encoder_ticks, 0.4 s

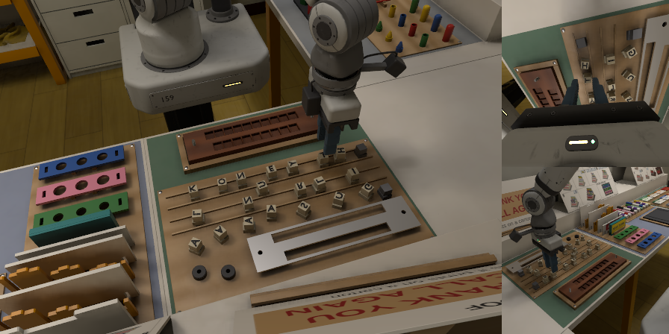R joints -27 25 113 -1 42 -58, 486 213 859, 0 -1 -100, 100 -9 0, 26. Torso joints 415. Camera 922 -12 1349, -64 13 -75, 27 96 -6
1743,2331,3336,2039,2529,1393,26,415

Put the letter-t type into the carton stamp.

1745,2336,3338,2048,2521,1379,26,415
